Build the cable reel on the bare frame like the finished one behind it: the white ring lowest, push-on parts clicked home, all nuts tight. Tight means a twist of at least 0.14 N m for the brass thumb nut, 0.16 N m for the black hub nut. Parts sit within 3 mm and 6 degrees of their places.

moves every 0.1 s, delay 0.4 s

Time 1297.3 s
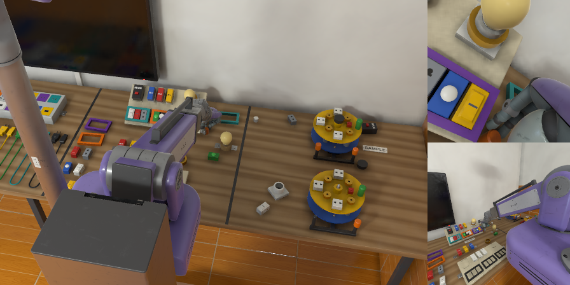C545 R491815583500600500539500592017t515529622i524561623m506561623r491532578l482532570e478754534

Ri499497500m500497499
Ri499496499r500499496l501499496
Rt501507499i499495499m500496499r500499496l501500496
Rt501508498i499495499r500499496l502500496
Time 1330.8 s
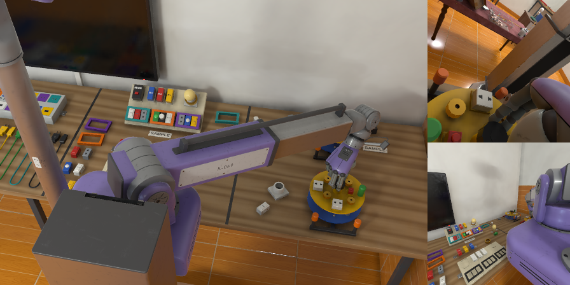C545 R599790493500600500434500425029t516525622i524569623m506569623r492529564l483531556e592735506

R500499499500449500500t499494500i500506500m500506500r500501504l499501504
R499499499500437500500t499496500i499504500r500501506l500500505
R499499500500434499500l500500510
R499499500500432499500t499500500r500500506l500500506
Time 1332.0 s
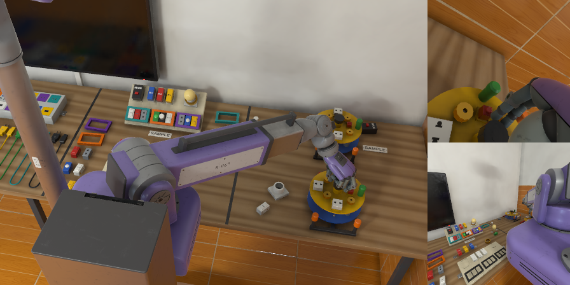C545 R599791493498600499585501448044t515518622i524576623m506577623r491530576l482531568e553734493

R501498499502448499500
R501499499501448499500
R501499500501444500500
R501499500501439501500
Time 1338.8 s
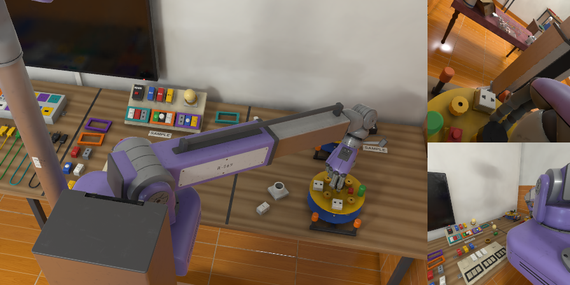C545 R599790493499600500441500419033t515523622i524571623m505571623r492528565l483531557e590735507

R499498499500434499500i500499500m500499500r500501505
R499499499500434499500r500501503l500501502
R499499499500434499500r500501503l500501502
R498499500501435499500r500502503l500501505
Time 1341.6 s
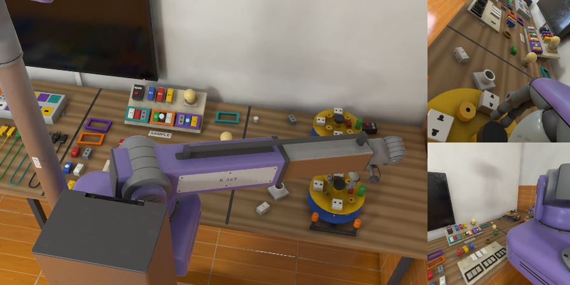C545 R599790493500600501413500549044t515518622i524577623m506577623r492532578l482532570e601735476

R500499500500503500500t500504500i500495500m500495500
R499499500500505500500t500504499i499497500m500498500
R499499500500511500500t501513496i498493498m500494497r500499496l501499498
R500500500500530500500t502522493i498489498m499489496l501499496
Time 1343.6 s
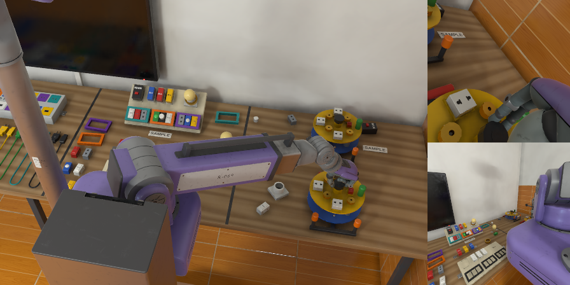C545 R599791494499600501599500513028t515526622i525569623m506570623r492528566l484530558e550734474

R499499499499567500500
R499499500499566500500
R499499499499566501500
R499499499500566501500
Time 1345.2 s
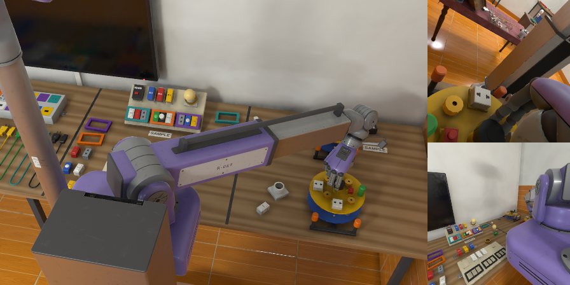C545 R598791494499600499435499424023t508528621i524569623m506564621r492529564l483531556e591736506

Rt501499500i500501500m500501500r501500500l501500500
Rt502497500i500504500m500503500
Rt506492501i499508500m500508500r500501504l500500502
Rt510491502i499505500m501510500r499501506l500499507
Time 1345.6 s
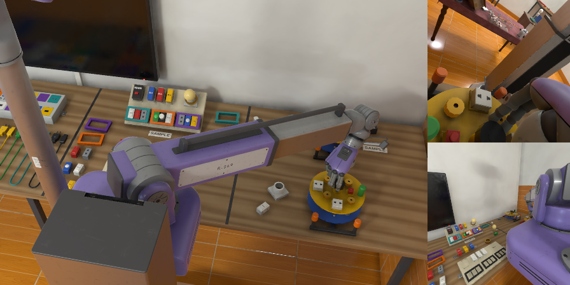C545 R598790494499600499435499424029t504526620i525571623m506568622r492529564l482531556e592736506

Rt509495501i499502500m501507500l500500507
Rt505499501m501501500r499502506l500500508
Rm500498500r500502505l500500506
Rr500501503l500500505
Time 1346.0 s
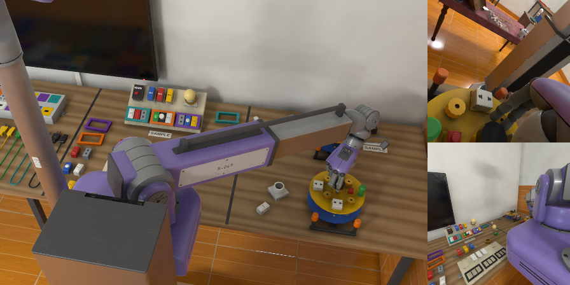C545 R599790493500600500435500424040t508521621i525577623m506574623r492529566l483531557e592735506

R499496499500499500500r500500502l500500504
R498488500500497500500r500500502l500501502
R492482501500492500500l500501502
R481482504500484500500r500500502l500501502
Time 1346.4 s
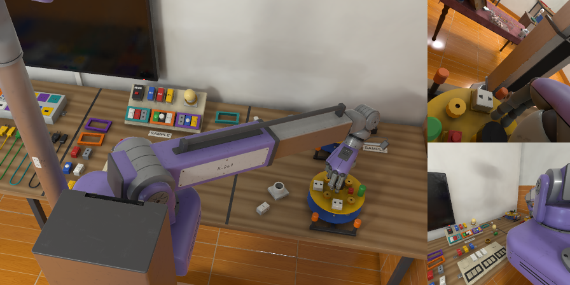C545 R599790493500600500435500424044t514518622i524577623m506577623r492531574l482530566e592735506

R470487506500478500500l500501502
R463494507500472500500
R465501507500472500500l500501501
R475509504500480500500
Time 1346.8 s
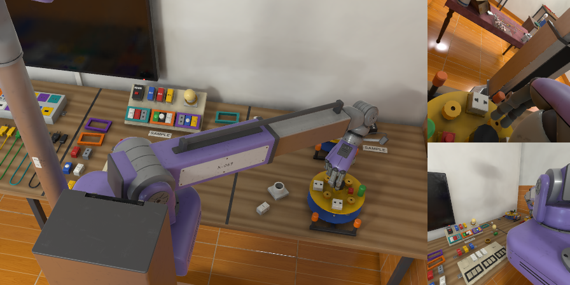C545 R597786494500600500440500420044t514518622i524577623m506576623r492532576l482531568e590732506

R486513502500489500500
hold
hold
R500500500
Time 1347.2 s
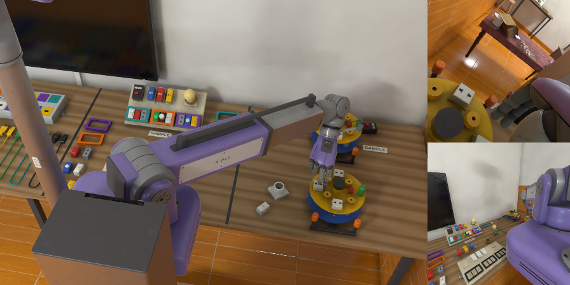C545 R585785497500600500471500404044t514518622i524577623m506576623r492531578l482532570e571730510

R500500500500500500500
hold
hold
R499499500t503502500i500502500
Rt523513500i501514498m500509502r499501503l500500501
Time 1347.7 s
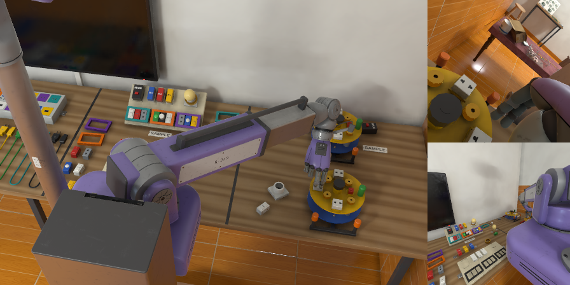C545 R582788497500600500477500403044t514518622i524577623m506576623r492531578l482532570e565733511

Rt546533490i502535492m500528501r497515525l499503510
Rt550553474i502549480m499557487r491560540l488530531
Rt528564459i502548471m498559477r492597518l481567524
Rt498556460m498542476r494591490l477578501
Rt484537473l487558483
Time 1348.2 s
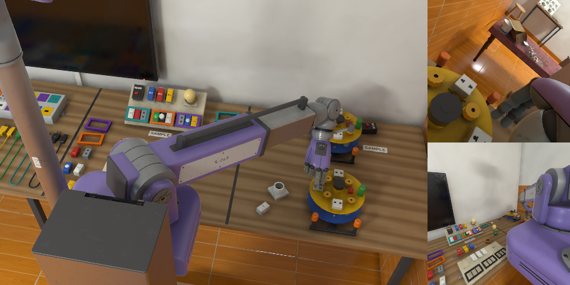C545 R582788497500600500477500403044t521521623i524581623m506578623r491532578l482532570e565733511

Rt490515489i499502498l497522487
Rt494500501i494484515m499492508r500501500l501506494
Rt494482511i491454528m499449524r501471519l502491507
Rt486468513i492427525m500412511r505422516l507459516
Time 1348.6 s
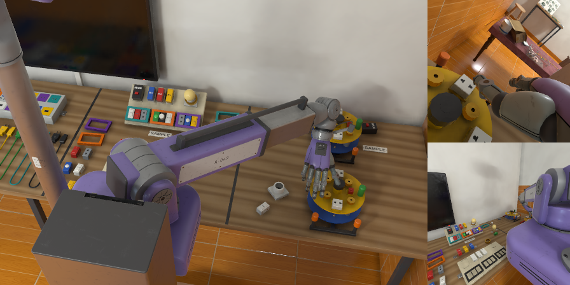C545 R582788497500600500477500403042t572578592i527633601m505637609r483606616l467577603e565733511

Rt476457505i497428510m502406480r508403486l516427501
Rt472461496i500453499m503439468r507425464l517431480
Rt479472493i501480497l520462474
Rt489486497l510489482
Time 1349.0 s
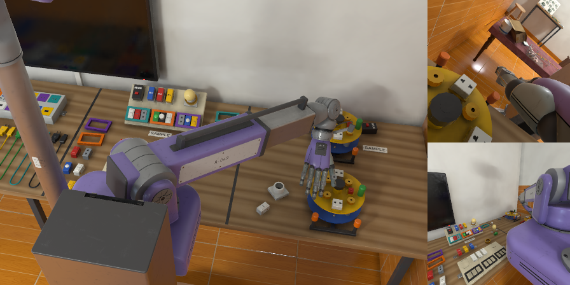C545 R582788497500600500477500403015t556598580i521622609m504633612r482632603l460614587e565733511

Rt495497496i500499500m500497493r501498494l502496492
R500502500t499498499i500498499
R500510500t498498499i500497499
R500516500t498499499i500498499r500500499l501499498
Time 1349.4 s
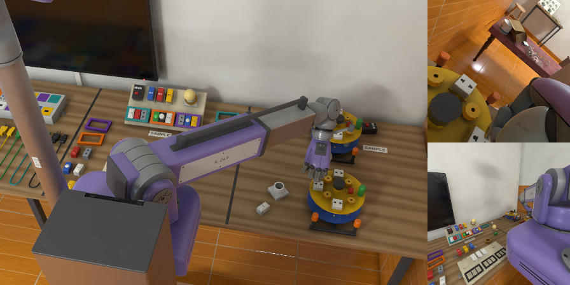C545 R582788497500600500477500403000t531555584i518553620m506541596r490535589l476540585e565733511

R500514500i500499500
R499510500t499500499
R499507499
R500506499
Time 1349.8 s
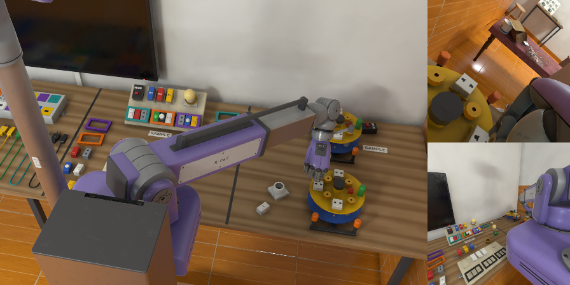C545 R582789497500600500477500403000t523545581i518551619m506537587r491531579l480533573e565734511

R500507500
R501509501
R501511501i499503501
R501512501
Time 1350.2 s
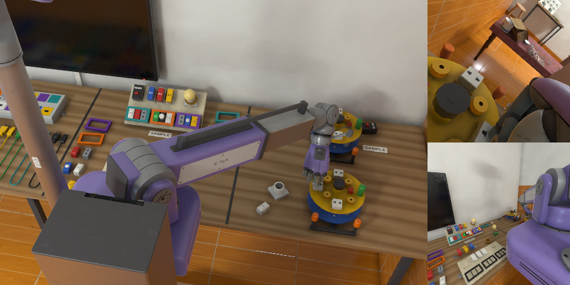C545 R582794497500600500477500403000t521545580i518549619m506537587r491531578l480532571e565738511

Ri499504501
Ri499506502
hold
Ri499507502
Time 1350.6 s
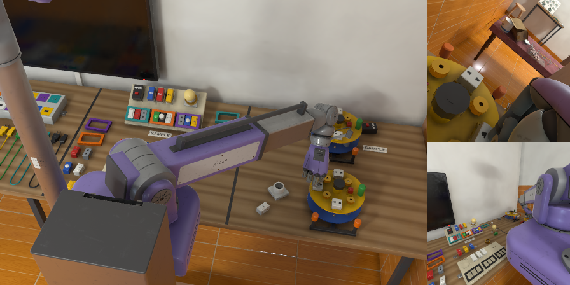C545 R582794497500600499477499403000t521545580i518547618m506537587r491531578l480532571e565739511

R502510502i499508503
R502498502i498509503
R503482502500500500500
R515473509i499508502
R529473519500500500500i500501500
R541487528i501496499
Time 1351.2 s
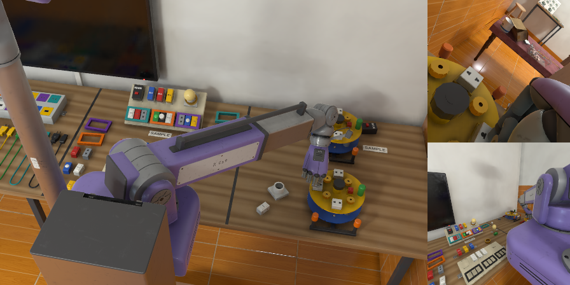C545 R582794497500600499477499403000t521545580i518547618m506537587r491531578l480532571e565739511

R545499530i501494498
R535512523i500496499
R520520514
R507520505i500499500
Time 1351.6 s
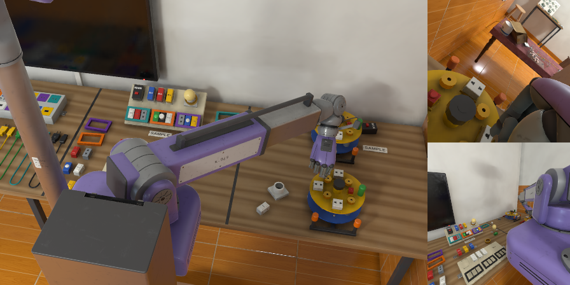C545 R587787500500600499476499403000t521545580i517555620m506537587r491531578l480532571e570732514

R501513501i500499500
R500507499i500501500
R499506500501499500500i500501500
R499506500i500501500
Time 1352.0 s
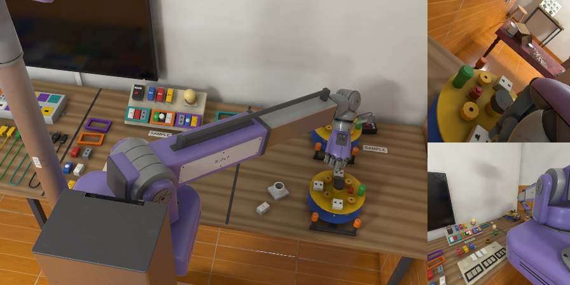C545 R601790509500600499476499403000t521545580i518550619m506537587r491531578l480532571e584735523

R499508500
R500510500i500501500
R500512501i499502501
R500513502i499504502
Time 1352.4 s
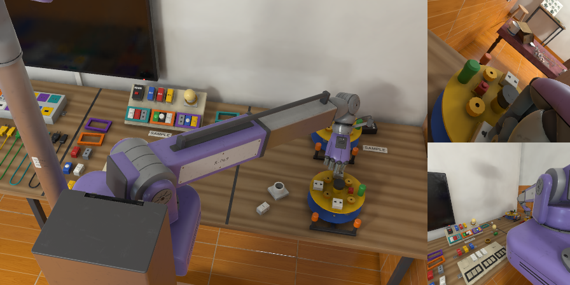C545 R602794509500600500477500403000t521545580i518548619m506537587r491531578l480532571e584739524

hold
Ri499504502
Ri499506502
Ri499507502
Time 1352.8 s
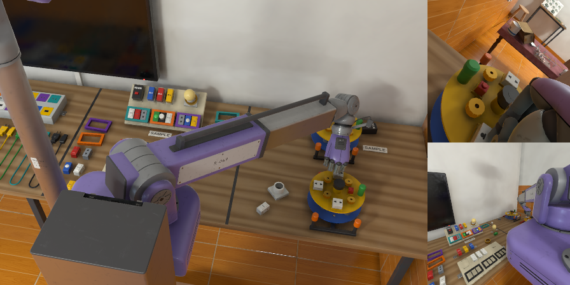C545 R601794508501600499477500403000t521545580i519545617m506537587r491531578l480532571e584739523

R501506501i499508503
R500491499500500500500i498509503
R502478493i498509503
R507470480i498508502
R512475467i500499500
R516490459500500501500i501496499
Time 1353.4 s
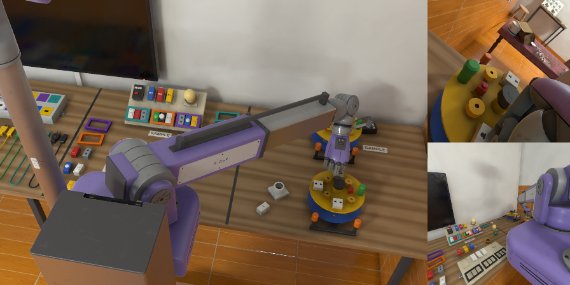C545 R601794509501600500477500403000t521545580i518546618m506537587r491531578l480532571e584739523

R515505462
R510517474i500497499
R505519487500500500500
R501515496i500499500
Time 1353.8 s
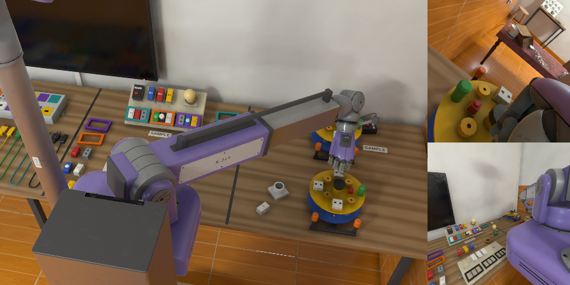C545 R603787504501600500477500403000t521545580i517555621m506537587r491531578l480532571e585731517

R500510499
R499507500
R499506500
R499506500
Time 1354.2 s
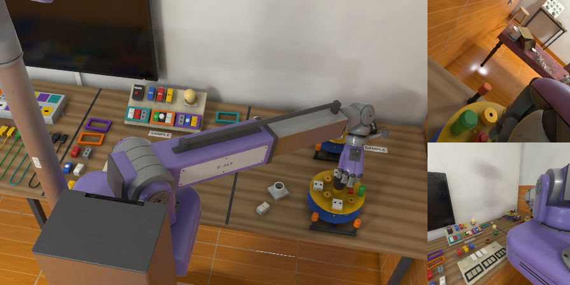C545 R608790492500600500477500403000t521545580i518550619m506537587r491531578l480532571e589735508

R500508501
R500510501
R500511501i499503501
Ri499504501
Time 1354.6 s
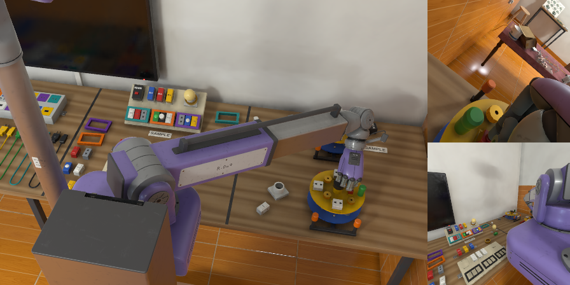C545 R608793491500600500477500403000t521545580i518549619m506537587r491531578l480532571e589738508

Ri499506502
hold
Ri499507502
Ri499508503
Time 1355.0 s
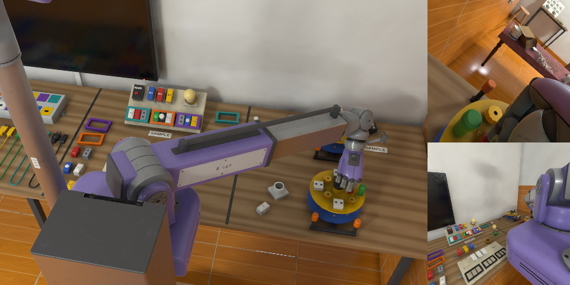C545 R608794491500600500477500403000t521545580i518546618m506537587r491531578l480532571e589739507

R501511502i499509503
R500512502
Ri498509503
Ri498510503
